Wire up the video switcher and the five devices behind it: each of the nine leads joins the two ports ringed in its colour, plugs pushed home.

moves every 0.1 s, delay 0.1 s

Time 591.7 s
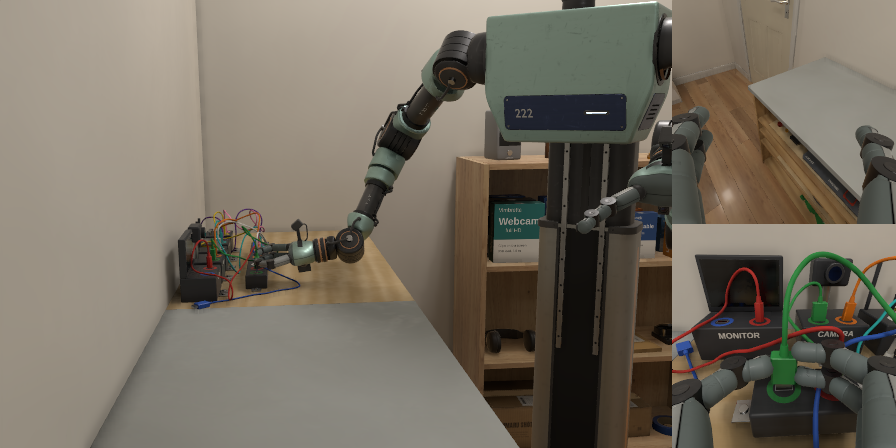C510 R447588644401513496495494600014t500483629i512514630m488515631e539517681 L595536456448541425418500557126t500575645i512426647m488426647e664553555

R499503500t500520487i500485491m500482490
R500504500t500521485i500483490m500481489
R500503501
R500503501
hold
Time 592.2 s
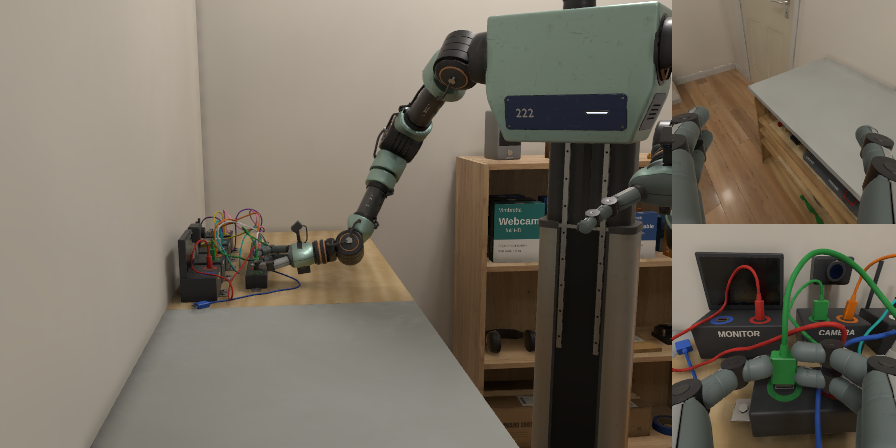C510 R447588644401513496496494600014t500484629i512514630m488515631e539518680 L595536456448541425418500557126t500575645i512426647m488426647e664553555

hold
R500502501
R499502502499499499500
R500502502499497500500
R501502503500497500500
R500502503500497500500
R499502503500497500500
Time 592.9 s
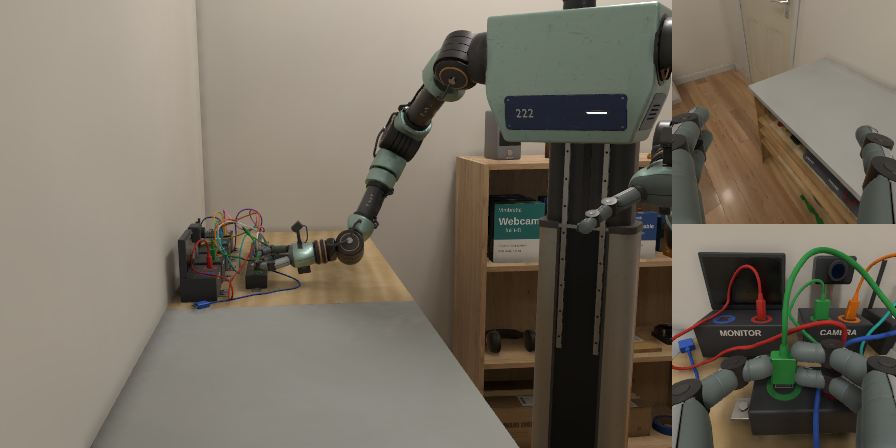C510 R447588644401513494493494600014t500483630i512514630m488515631e539517680 L595536455448541425418500557126t500575645i512426647m488426647e664553555

R499503502
R499503502499500499500
hold
hold
R500505501
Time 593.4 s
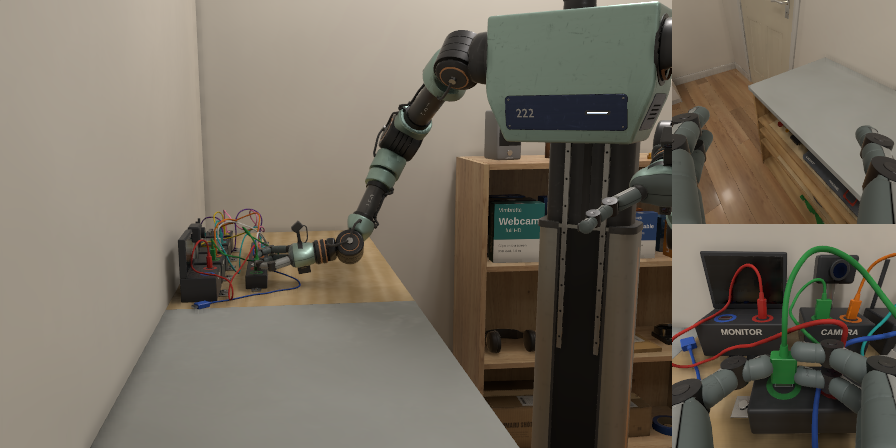C510 R447589644401513493492494599014t500483630i512514630m488515631e539517680 L595536455448541425418500557126t500575645i512426647m488426647e664553555

R500506501
R500507501
R500508501
R500509501
R500510501
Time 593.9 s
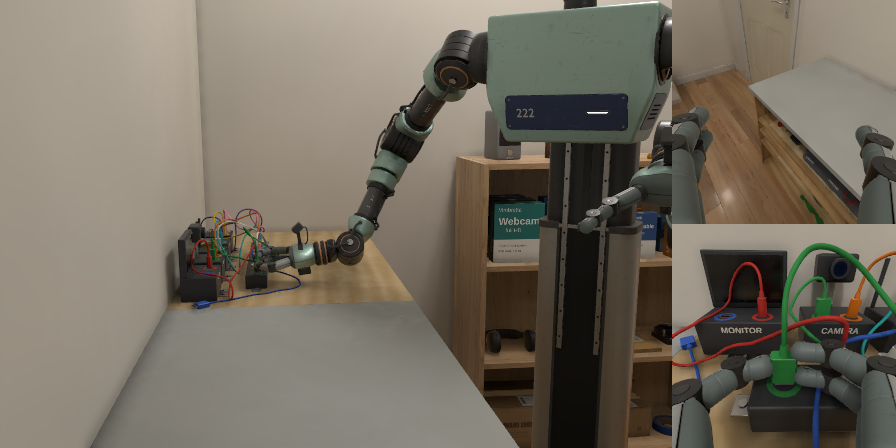C510 R447590644401513493492494599014t500484629i512514630m488515631e540519680 L596536456447541426418500557126t500575645i512426647m488426647e664553555

R499509501
R499510501
hold
hold
hold
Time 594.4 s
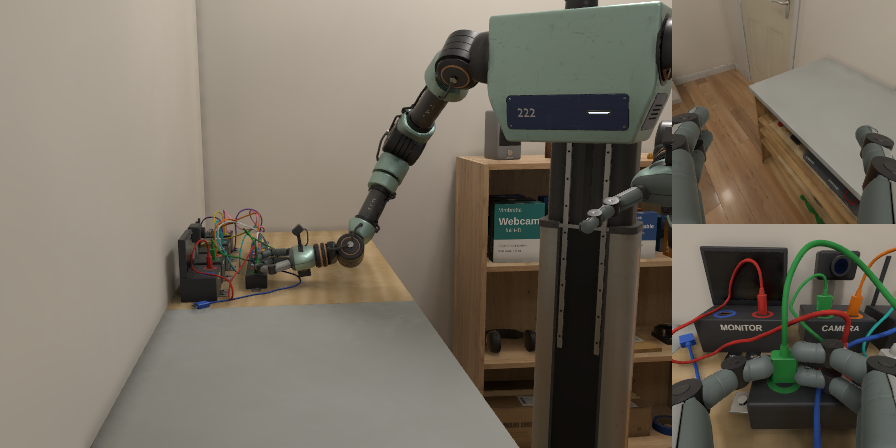C510 R447590644401513493492493599014t500484630i512514630m488515631e541520679 L596536456447541426418499557126t500575645i512426647m488426647e664553555

R500505501
R500500501
R500498501
R500497500
hold
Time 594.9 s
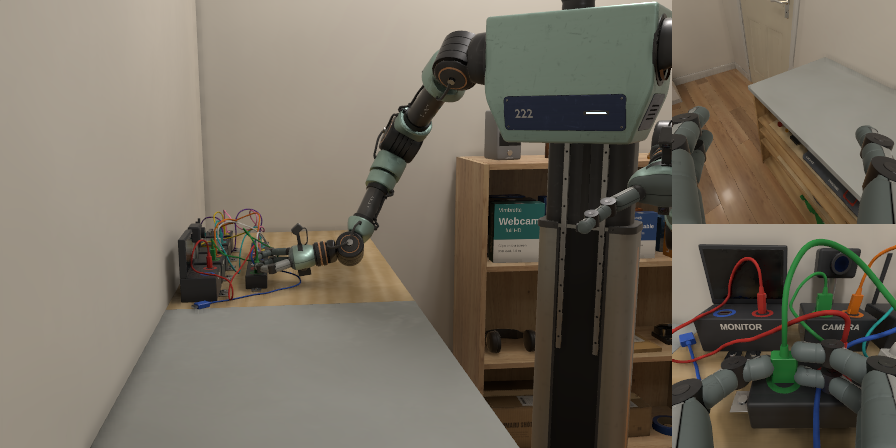C510 R447590644401514493492494599014t500484630i512514630m488515631e540518680 L595536456448541425418500557126t500575645i512426647m488426647e664554555

hold
R500498500t500521485i500483490m500480489
R500499500t500513497i500492500m500489499
Rt500490512i500512512m500511511
R501499500t500470515i500530515m500529514
R503499500t500467512i500531511m500531511
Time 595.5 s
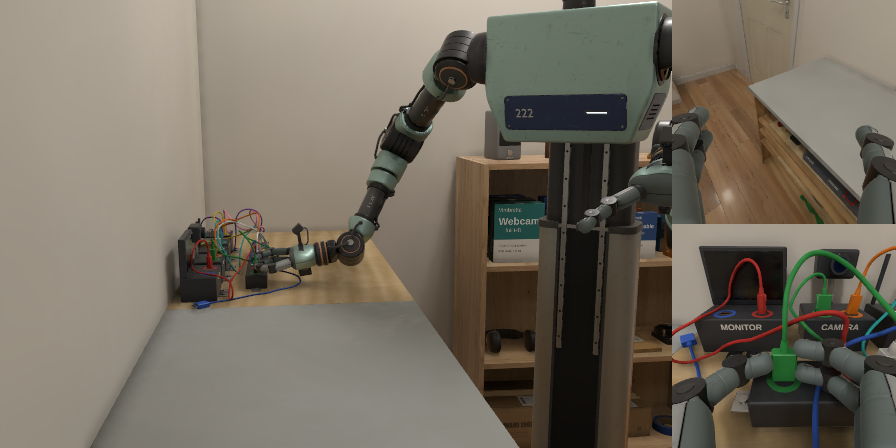C510 R448590644401514492491495599031t500474641i512525642m488520640e540518680 L595536456448541425418500557126t500575645i512426647m488426647e664553555

R507498503t500477505i500526505m500533506
R513495506i500521502m500533502
R519492508t500499499i500518500m500531500
R527491508t500500499i500515499m500529498
R533491507501500501500m500524497
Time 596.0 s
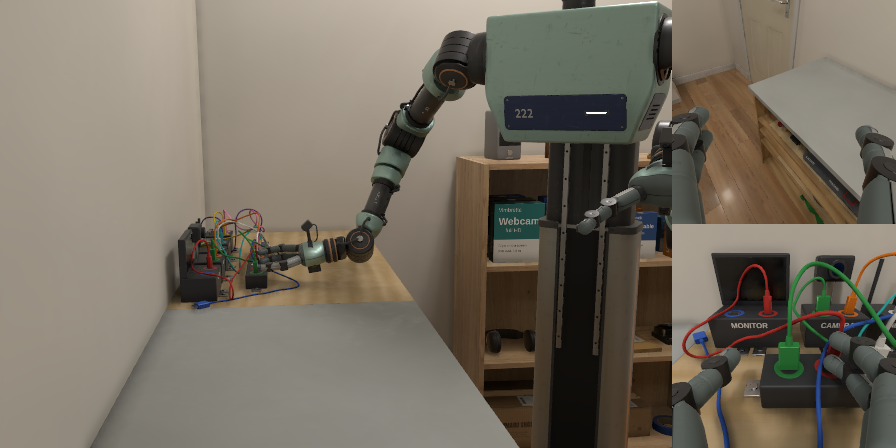C510 R456587645401514492492495599087t500452646i512554647m488558647e543513684 L595536455448541426418500557126t500575645i512426647m488426647e664553555

R538490504i500497500m500497500
R537489502499500501500i500492500m500486501
R527489500495502500500i500492500m500484501
R513490499491506499500i500495500
R506489497486509498500
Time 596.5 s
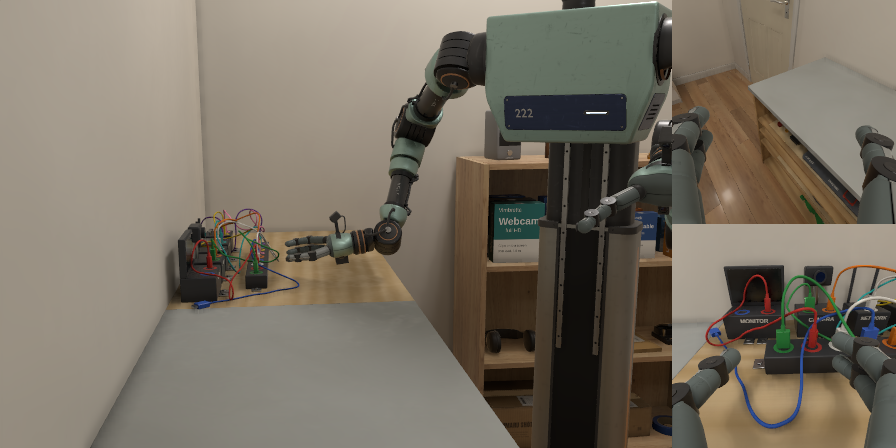C510 R471582646401514495495501600081t500451645i512549646m488550646e549509688 L595536456448541425418500557126t500575645i512426647m488426647e664553555

R505487495480512498500
R502485490475515499500
R499484486472517499500
R494484481469518498500
R490486478468519498500
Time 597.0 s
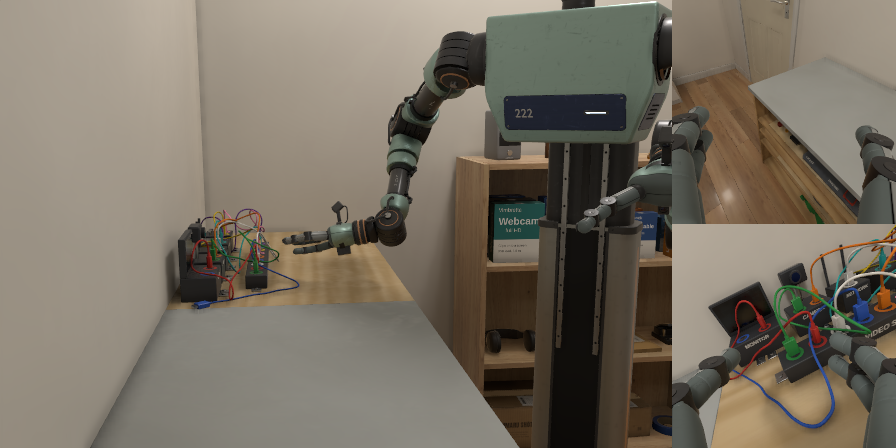C510 R471575641403520514522544587080t500451645i512548647m488549646e544509687 L595536456448541425418500557126t500575645i512426647m488426647e664553555

R485488475468519499500
R481490473469518499500
R478491472469518498500
R476493470469519497500
R474494468469519497500
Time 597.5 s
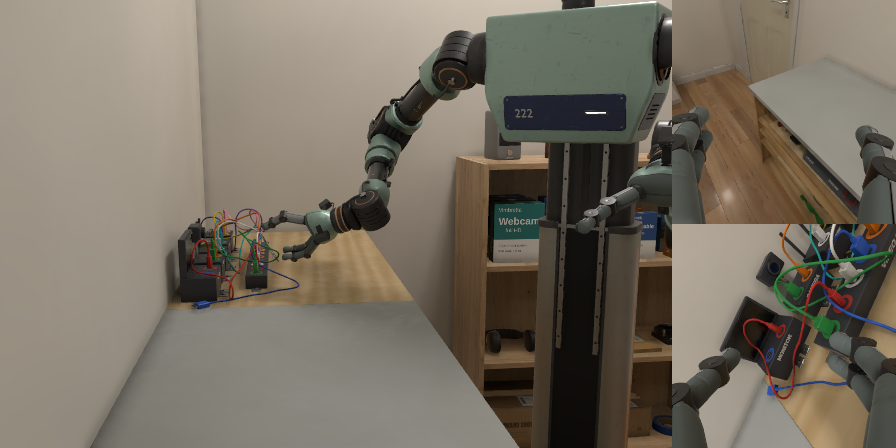C510 R460571627412537530546580538080t500451645i512548647m488549646e529513678 L595536456448541425418500557126t500575645i512426647m488426647e664553555

R473495469470518496500
R472496469470518495500
R472497470469519494500
R472499471469519492500
R473500472470518492500
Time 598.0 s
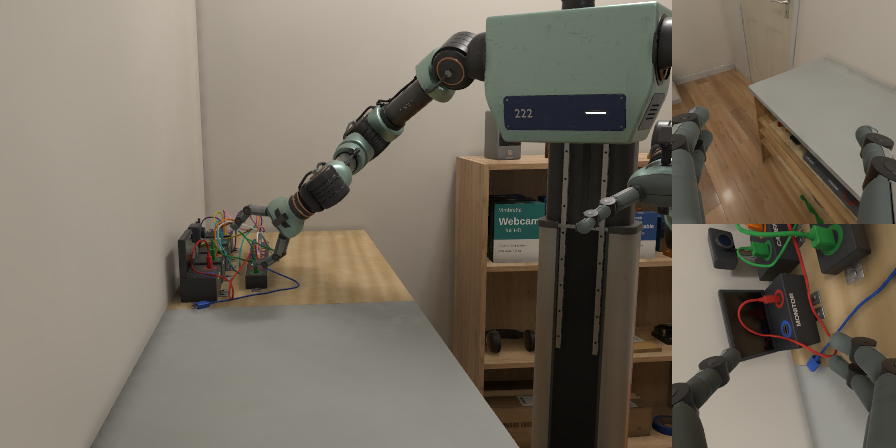C510 R446571611428562531556579474080t500451645i512548647m488549646e515515665 L595536455448541425418500557126t500575645i512426647m488426647e664553555

R473501473470518491500
R476503476471518490500
R477504478471518489500
R479506480471518489500
R481507482471518489500
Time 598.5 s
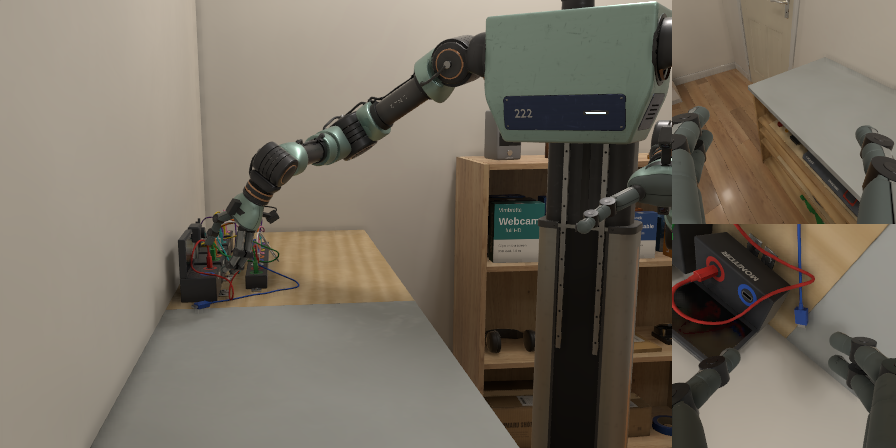C510 R432574598450586512549540422080t500451645i512548647m488549646e507514656 L595536456448541425418500557126t500575645i512426647m488426647e664553555

R483509484472519489500
R485511487472520488500
R488514490473519488500
R492513494477517489500
R496512496481515491500
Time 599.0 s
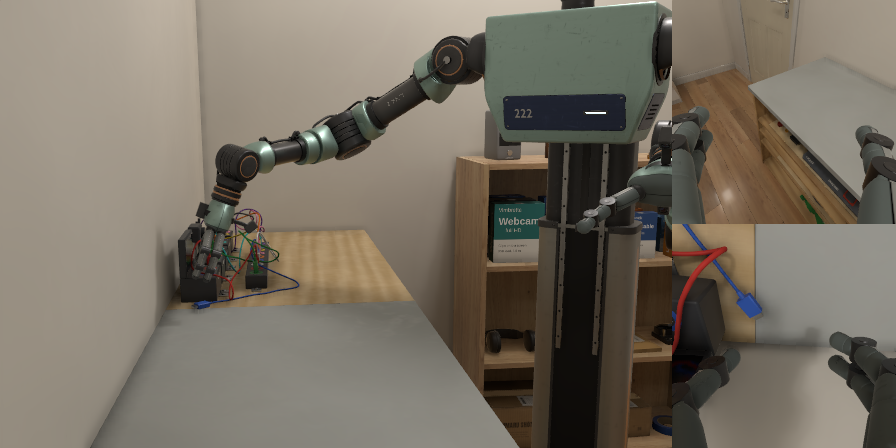C510 R425581591468593482521489403080t500451645i512548647m488549646e504514652 L595536456448541426418500557126t500575645i512426647m488426647e664553555

R498509498486511493500
R500506499491507495500
R501502500496503498500
hold
hold
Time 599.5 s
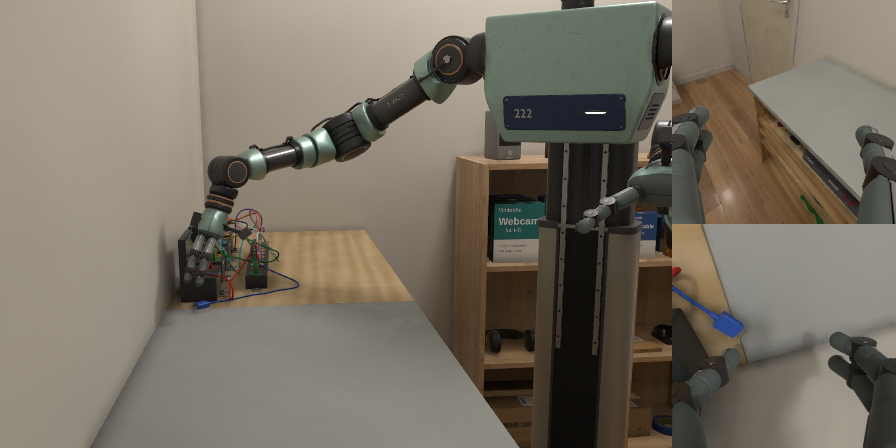C510 R424584590473592472508473404080t500451645i512548647m488549646e504514651 L595536456448541425418500557126t500575645i512426647m488426647e664553555

R501499500500500500500
hold
hold
R503508501
R504517502
R503519501
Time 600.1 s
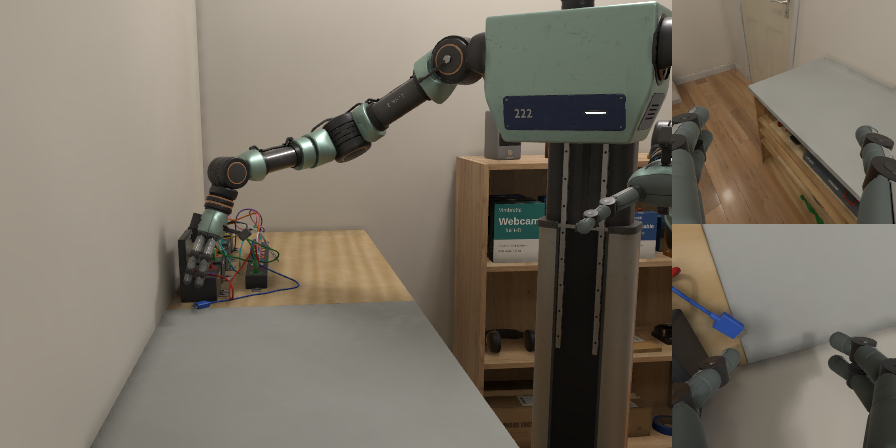C510 R425587590473592472508473404080t500451645i512548647m488549646e505517650 L595536456448541425418500557126t500575645i512426647m488426647e664553555

R501515501500501501500
R501509500
R502506500
R501503500
R502502499
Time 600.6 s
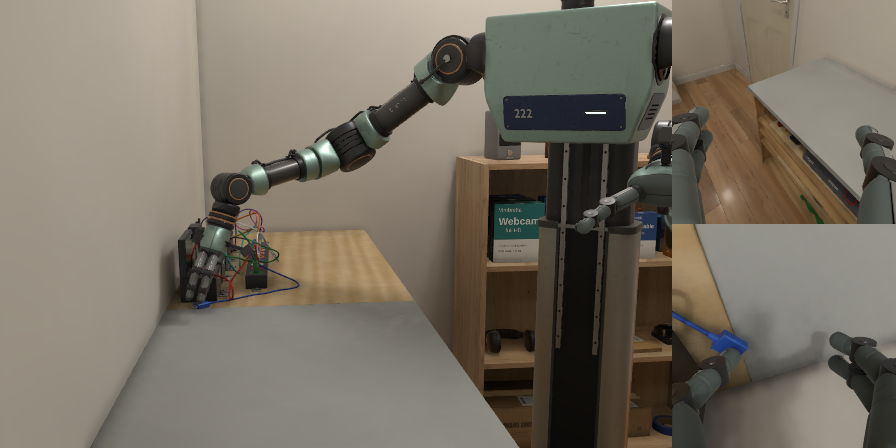C510 R425593590472592472507473404080t500451645i512548647m488549646e506520648 L595536456448541425418500557126t500575645i512426647m488426647e664553555

R505502494
R508502487t500499500
R510502482
R511502481
R510500482
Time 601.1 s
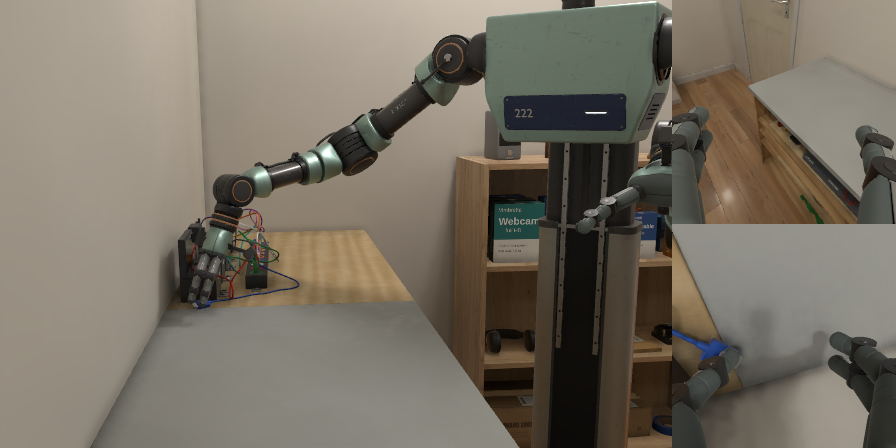C510 R427594585472592473507474404081t500450645i512548647m488549646e508523645 L595536456448541425418500557126t500575645i512426647m488426647e664553555

R511498484t500501500
R515498487
R518498490
R520499490
R520499490
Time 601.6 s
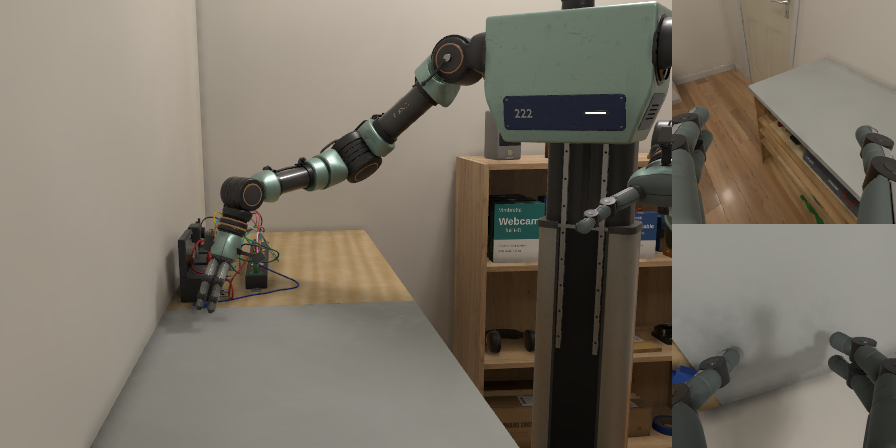C510 R434594578472592473507473404081t500451645i512548647m488549646e511526645 L595536456448541425418500557126t500575645i512426647m488426647e664553555

R520499491
R518498492
R512496495
R505492498
R501488500
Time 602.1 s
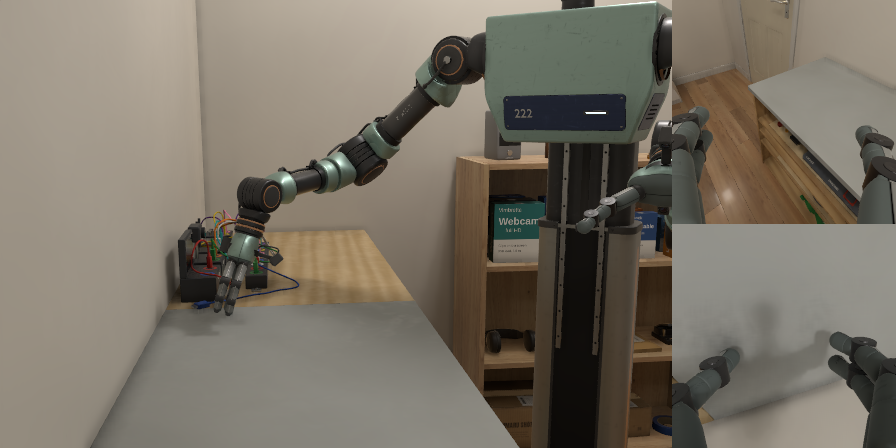C510 R442593573472592472507473404081t500451645i512548647m488549646e513527647 L595536456448541425418500557126t500575645i512426647m488426647e664553555

R501484501
R501479501
R501478501
R501484500
hold
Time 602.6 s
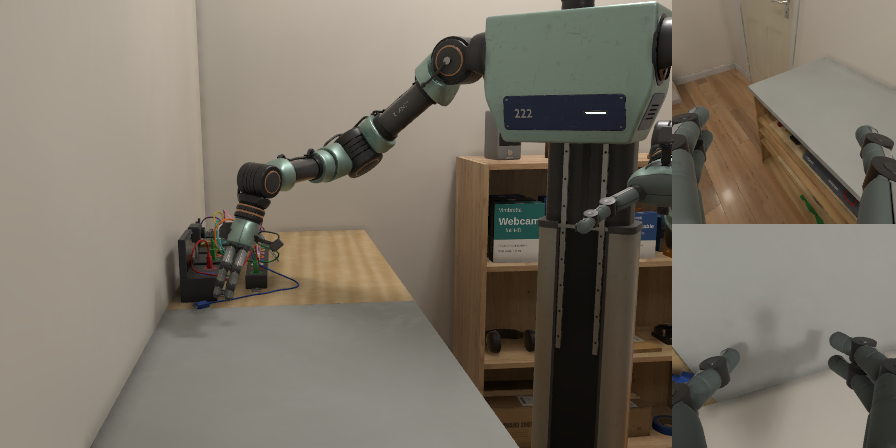C510 R442585574472592472507473404081t500451645i512548647m488549646e509522650 L595536456448541425418500557126t500575645i512426647m488426647e664553555

hold
hold
R503499506500499499500
R505499513
R506499522501499499500
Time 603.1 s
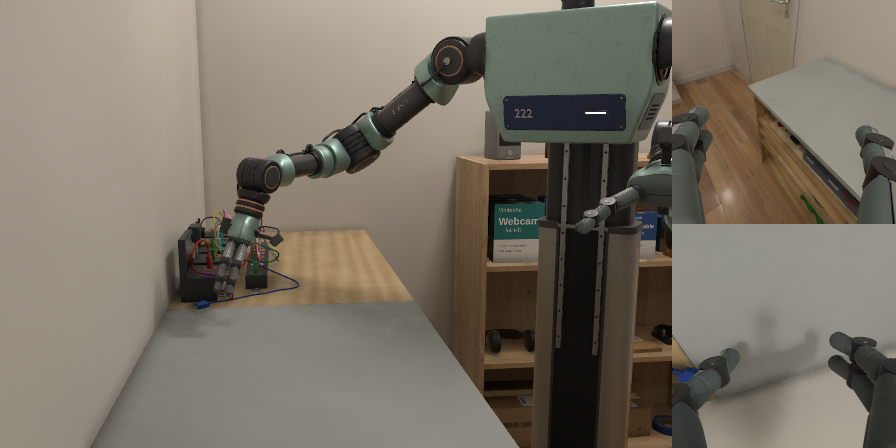C510 R443585576473592472508473404081t500451645i512548647m488549646e509519653 L595536455448541426418500557126t500575645i512426647m488426647e664553555

R507500528501499498500
R507501535501499495500
R507503541502498492500
R505504543503497490500
R503505543504497489500
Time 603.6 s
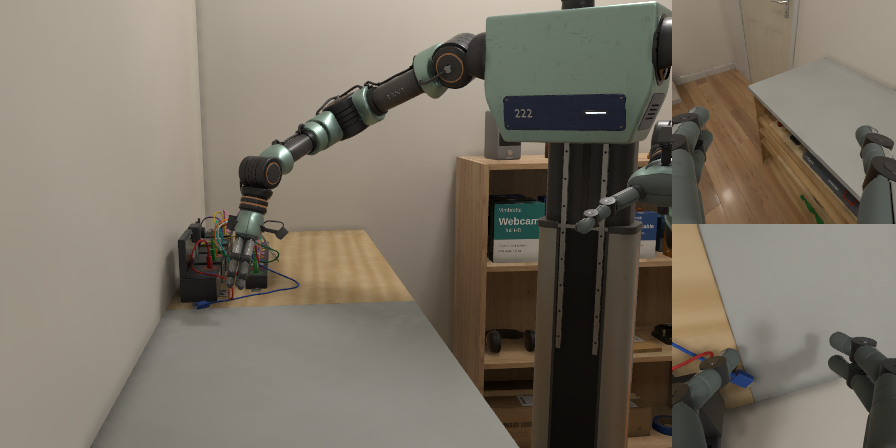C510 R446586595484595475508476403081t500451645i512548647m488549646e503498664 L595536456448541425418500557126t500575645i512426647m488426647e664553555

R501507542505497487500
R500510540504497487500
R501514532502498491500
R501516523502499495500
R502515512
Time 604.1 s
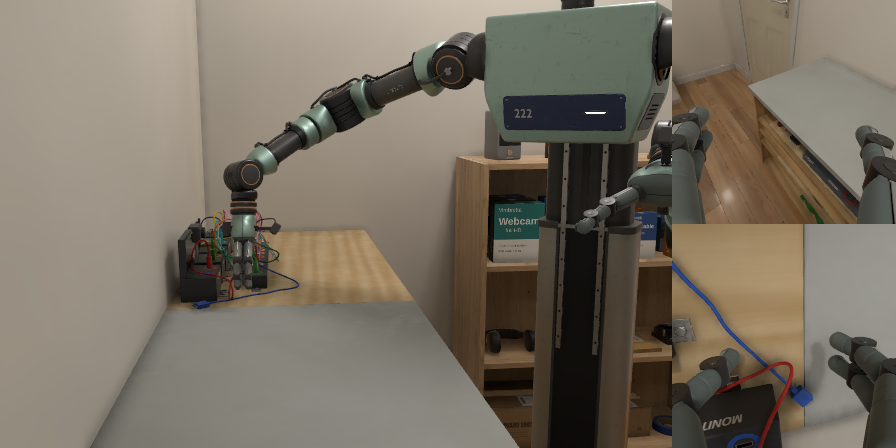C510 R446593613502598480508480402081t500451645i512548647m488549646e504500664 L595536456448541425418500557126t500575645i512426647m488426647e664553555

R502513504
R502507497
R503502492
R504499486
R506500481
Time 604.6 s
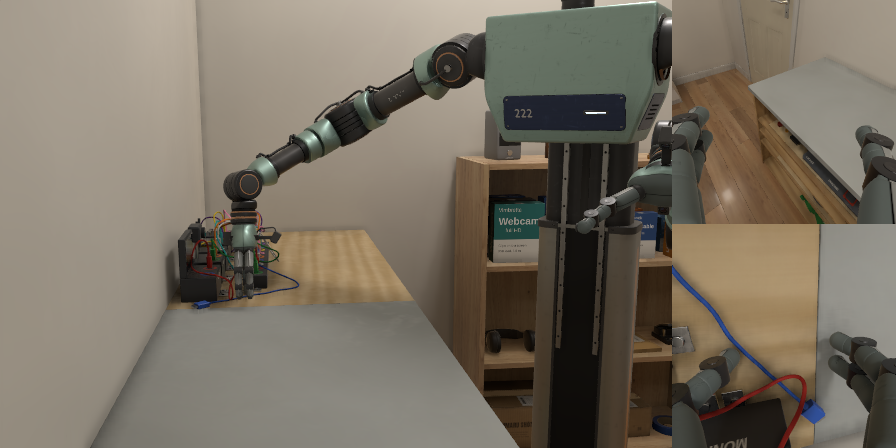C510 R446597611502598481508481402081t500451645i512548647m488549646e506507662 L595536456448541425418500557126t500575645i512426647m488426647e664553555

R508499474
R510499470
R513499469
R516499470
R518499472t500501501
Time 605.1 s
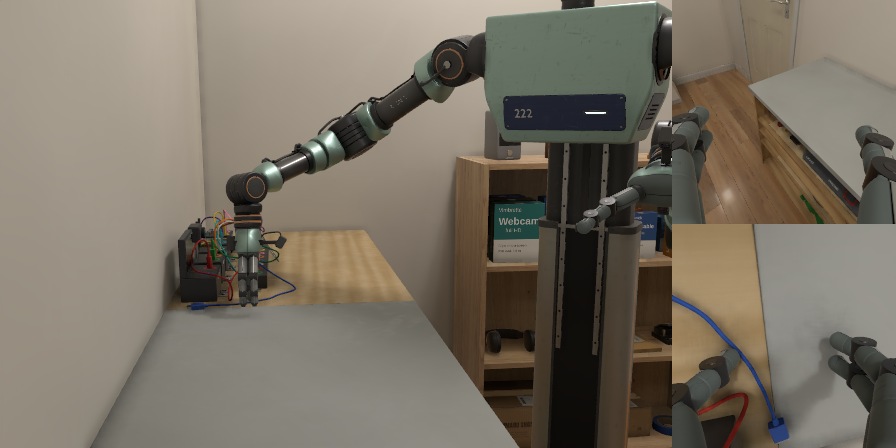C510 R452597596502598481508481402081t500450645i512548647m488549646e508516657 L595536455448541425418500557126t500575645i512426647m488426647e664553555

R520499473
R523500476
R525500477
R527500479
R529500481
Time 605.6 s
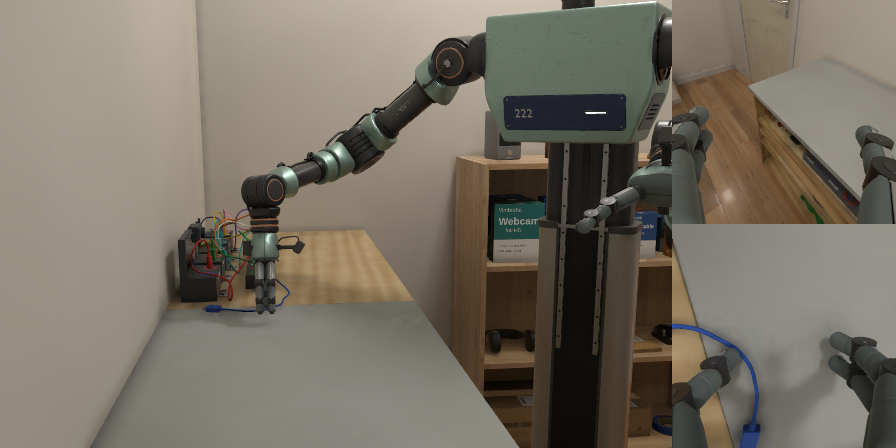C510 R463597583502598481508481402081t500450646i512548647m488549646e513523654 L595536456448541425418500557126t500575645i512426647m488426647e664553555

R531500484
R531500487
R528500490
R523500493t500502499
R518500495
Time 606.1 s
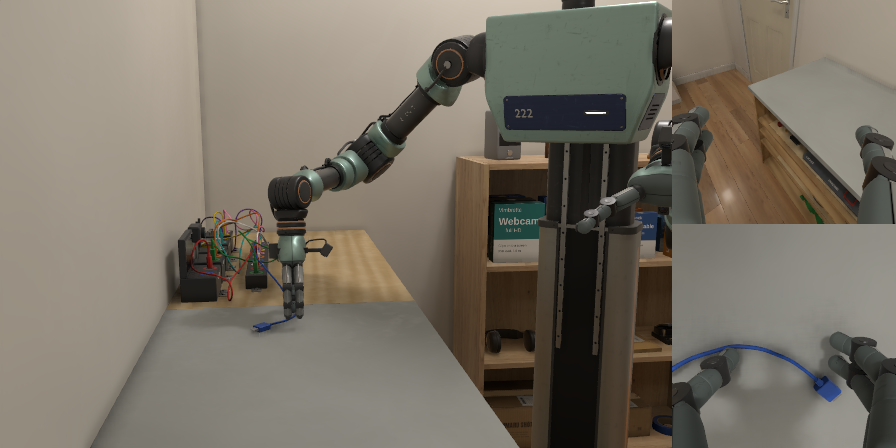C510 R477597577502598481508481402081t500451646i512548647m488549646e518528654 L595536456448541425418500557126t500575645i512426647m488426647e664553555

R513499498
R509493502
R505486506t500499500
R501477507
R498472506
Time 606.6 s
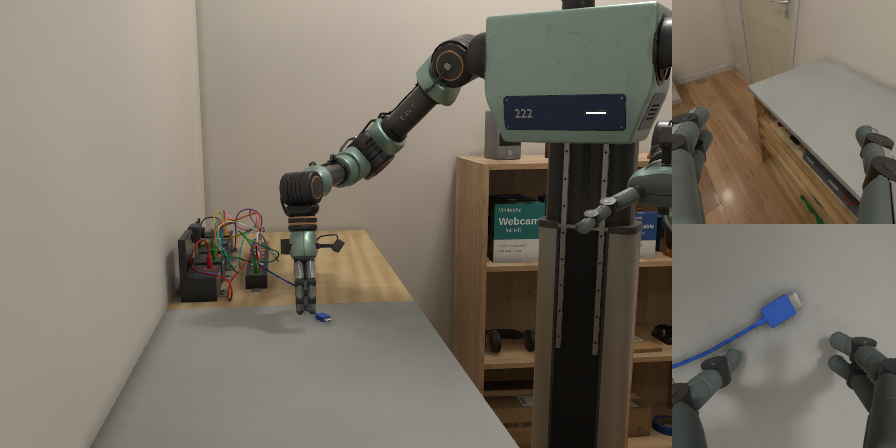C510 R481592578502598481508480402080t500452645i512548647m488549646e516522659 L595536456448541425418500557126t500575645i512426647m488426647e664553555

R498480504
hold
hold
hold
R502494500500495501500t500504500i500496500m500495500
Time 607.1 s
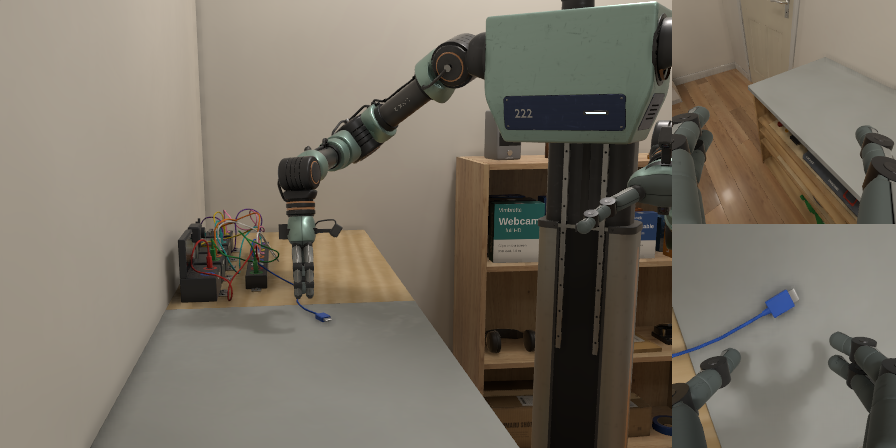C510 R480587579502598481508480402080t500452645i512548647m488549646e512516661 L595536456448541425418500557126t500575645i512426647m488426647e664553555

R502490499501489501500t500509493i500488490m500488490
R503487499502483502500t500511490i500488489m500488489
R505485499503478503500t500510488i500488486m500488486
R506483499503473504500t500510490i500489492m500489492
R507483498503468504500i500489495m500489495
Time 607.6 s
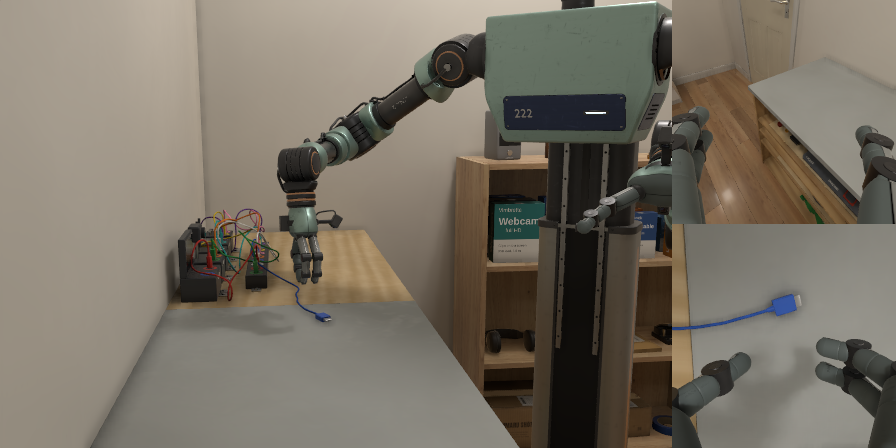C510 R481581578503599485540485410048t500466633i512531632m488531632e509514660 L595536456448541425418500557126t500575645i512426647m488426647e664553555

R508486498502466504500
R508490498501466504500t500503499
R509493498501465504500t500504500
R509497498500466504500t500495503
R509501498500466504500t500504500
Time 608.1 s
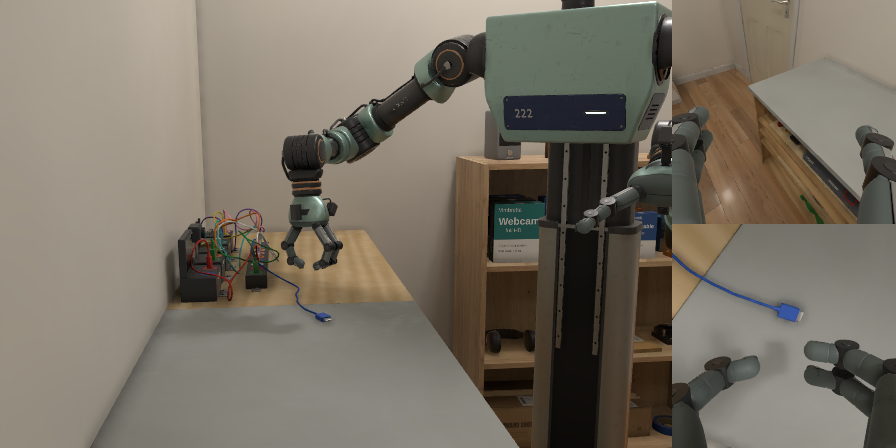C510 R485577577504599490586491450035t500472630i512524631m488524630e510516658 L595536456448541425418500557126t500575645i512426647m488426647e664553555

R509504498499465504500
R508508498499466503500
R508513499499466503500
R508518499499466503500
R508523499499466503500
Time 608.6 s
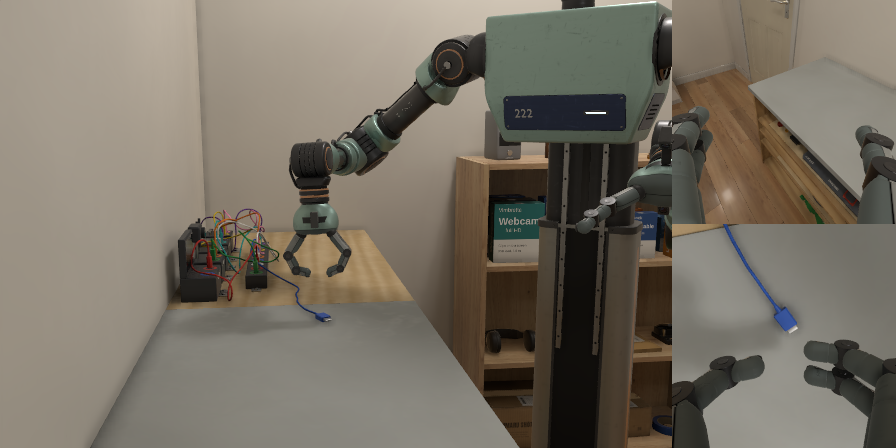C510 R489583576504599491599497510031t500476629i512524631m488524630e516525655 L595536456448541425418500557126t500575645i512426647m488426647e664553555

R506526499498470502500
R504526499498476502500
R503521500499483502500
R503516500500488502500
R502508500500494501500
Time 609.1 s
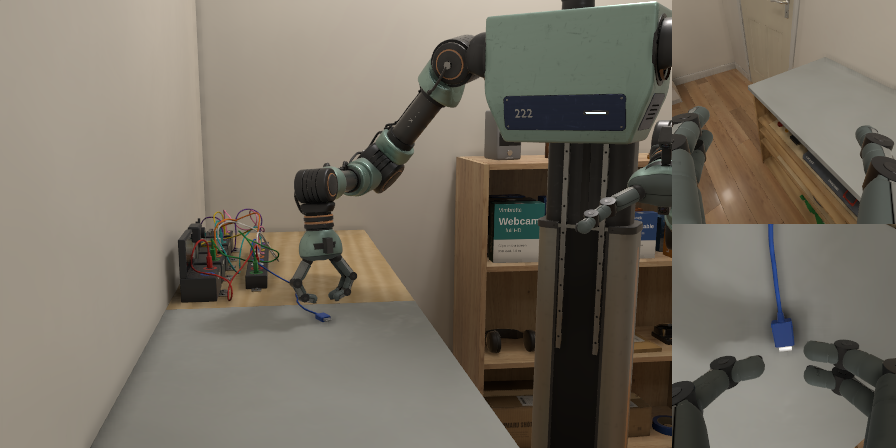C510 R491595576505599491588500548031t500476629i512524631m488524630e524534652 L595536456448541425418500557126t500575645i512426647m488426647e664553555

R501502500
hold
hold
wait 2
R498507506500498500500
R495514510500496500500
